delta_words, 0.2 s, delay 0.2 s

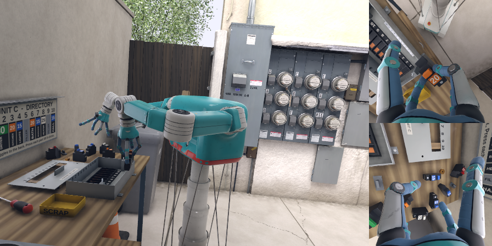R -499 326 1370, -44 89 -10, -56 -19 81, 55, tips 0 -34 123, 90 0 114, 0 34 123, -92 0 112. L -205 319 980, 8 99 13, 99 -9 8, 18, tips 0 15 122, 76 0 122, 0 -16 122, -76 0 122. Base. Camera 521, 1 17 99, 100 -9 0

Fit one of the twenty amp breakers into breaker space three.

R open 1i504500496m500500500r497500497 L left 70 away 34 tipnear 1 ccw 33 tipleft 13 close 15t500473481i500500500m500541459r500500500 B500500500
